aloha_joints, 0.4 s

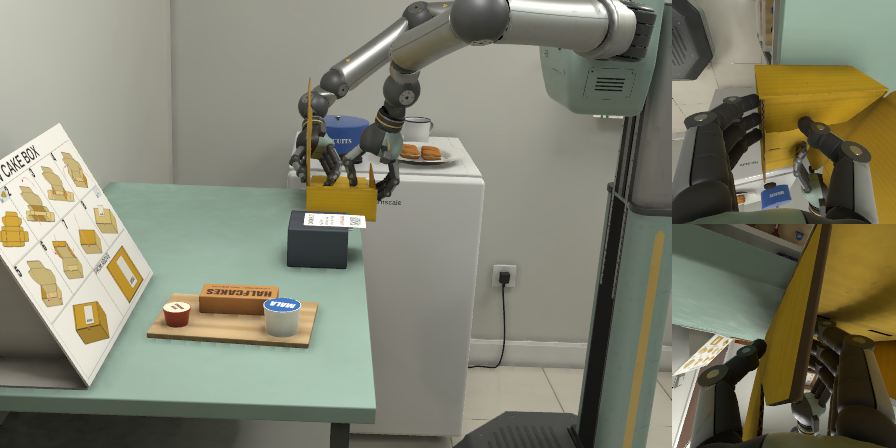R joints 86 29 -127 63 -6 51 -45, 636 -82 39, -6 80 -60, -94 -25 -25, 39, tips 0 -29 145, 23 25 145, 0 28 147, -23 28 147. L joints 97 35 -113 112 -52 -12 -17, 529 78 73, 26 -25 -93, 96 2 27, 42, tips 0 25 142, 23 -35 146, 0 -34 146, -23 -33 146. Torso joints 802. Base. Camera 637 1938 559, -2 -95 -30, -100 1 4
[1.702, 0.603, -1.976, 1.951, -0.905, -0.212, -0.296, 0.33, 0.000, 0.025, 0.142, 0.023, -0.035, 0.146, 0.000, -0.034, 0.146, -0.023, -0.033, 0.146, 1.493, 0.508, -2.219, 1.097, -0.099, 0.882, -0.791, 0.31, 0.000, -0.029, 0.145, 0.023, 0.025, 0.145, 0.000, 0.028, 0.147, -0.023, 0.028, 0.147, 0.802, 0.000, 0.000, 0.000]

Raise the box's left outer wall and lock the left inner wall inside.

[1.721, 0.470, -2.051, 1.874, -0.977, -0.182, -0.499, 0.48, 0.000, 0.042, 0.145, 0.023, -0.037, 0.146, 0.000, -0.037, 0.147, -0.023, -0.038, 0.147, 1.456, 0.499, -2.222, 1.079, -0.087, 0.862, -0.807, 0.30, 0.000, -0.028, 0.144, 0.023, 0.055, 0.149, 0.000, 0.028, 0.147, -0.023, 0.028, 0.147, 0.800, 0.000, 0.000, 0.000]
